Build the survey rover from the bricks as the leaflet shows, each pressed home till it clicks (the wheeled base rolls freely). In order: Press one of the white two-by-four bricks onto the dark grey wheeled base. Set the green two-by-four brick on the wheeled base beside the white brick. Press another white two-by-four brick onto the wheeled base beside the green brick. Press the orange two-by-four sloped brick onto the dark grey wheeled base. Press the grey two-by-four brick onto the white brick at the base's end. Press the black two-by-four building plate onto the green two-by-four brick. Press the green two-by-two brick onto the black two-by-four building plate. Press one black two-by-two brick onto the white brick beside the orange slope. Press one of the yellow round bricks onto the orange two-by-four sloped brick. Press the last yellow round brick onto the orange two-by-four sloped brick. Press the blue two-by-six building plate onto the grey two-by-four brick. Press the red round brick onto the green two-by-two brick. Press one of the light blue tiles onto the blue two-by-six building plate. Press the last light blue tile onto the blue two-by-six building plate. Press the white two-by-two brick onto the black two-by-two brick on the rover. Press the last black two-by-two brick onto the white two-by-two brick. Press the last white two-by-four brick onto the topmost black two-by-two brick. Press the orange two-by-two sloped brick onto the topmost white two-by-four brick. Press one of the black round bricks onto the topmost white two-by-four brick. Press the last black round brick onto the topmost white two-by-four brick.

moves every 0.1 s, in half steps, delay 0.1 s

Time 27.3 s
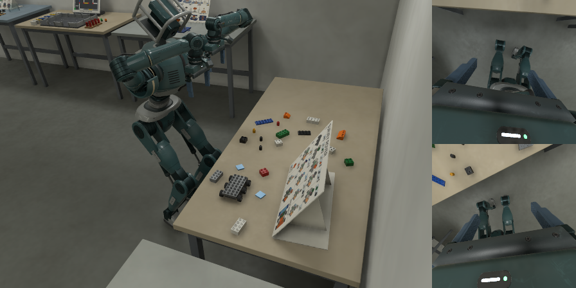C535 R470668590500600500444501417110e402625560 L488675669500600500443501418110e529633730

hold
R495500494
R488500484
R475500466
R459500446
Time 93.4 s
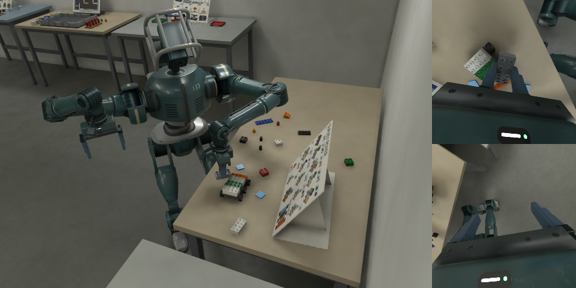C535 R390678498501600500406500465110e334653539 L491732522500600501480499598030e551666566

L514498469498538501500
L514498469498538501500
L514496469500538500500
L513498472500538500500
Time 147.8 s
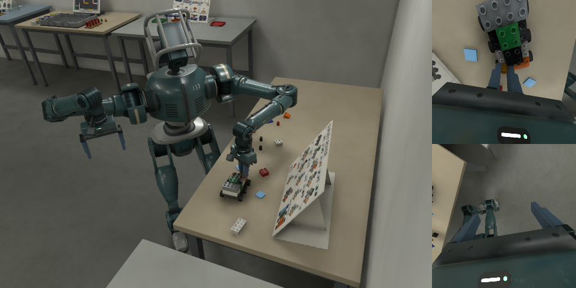C535 R390678498501600500406500465110e334653539 L512736525500600500440500580014e564676580

hold
hold
hold
hold
L500490500
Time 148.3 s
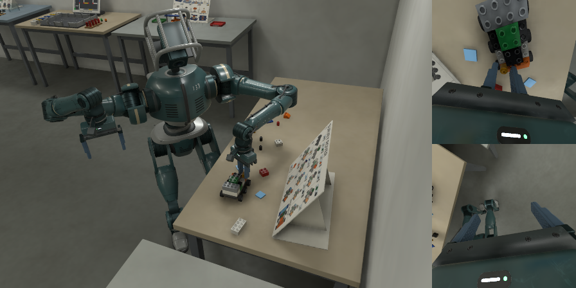C535 R390678498501600500406500465110e334653539 L512737525500600500440500580026e564677580

L500476500
L500452500
L500434500
L500438500e498466501
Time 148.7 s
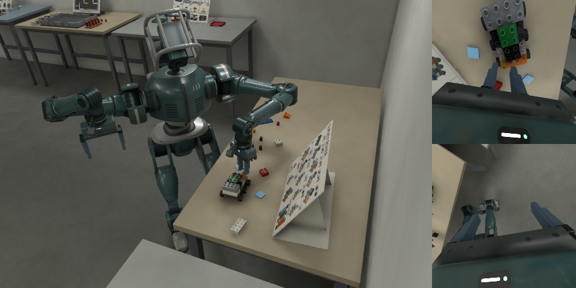C535 R390678498501600500406500465110e334653539 L512729525500600500440500580026e564674580

L500456500
L500478500
hold
hold
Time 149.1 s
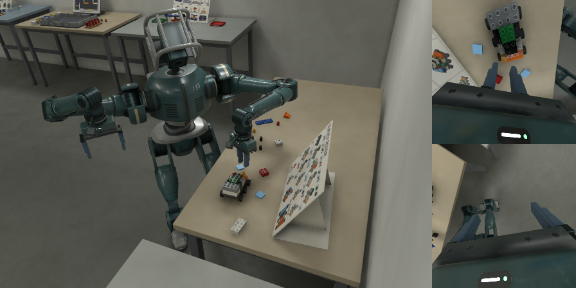C535 R390678498501600500406500465110e334653539 L512722525500600500440500580026e564669580

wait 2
L500500500 B500497502
B502491506
B503486509
B505481512
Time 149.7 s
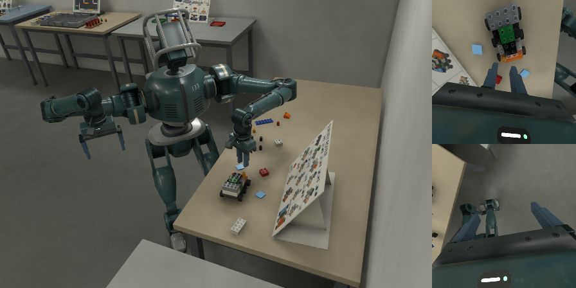C535 R389678496501600500407500464110e333653537 L512721525500600500439500579026e563669580

B506477514
B507473517
B508470519
B508467521
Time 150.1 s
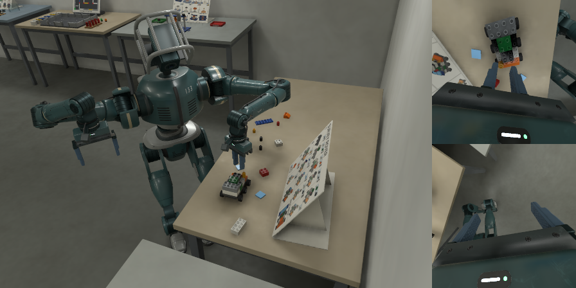C535 R386678488501600500408500460110e329653527 L507722522500600500436500577026e556669580

B509465522
B510463524
B510462524
B510462524
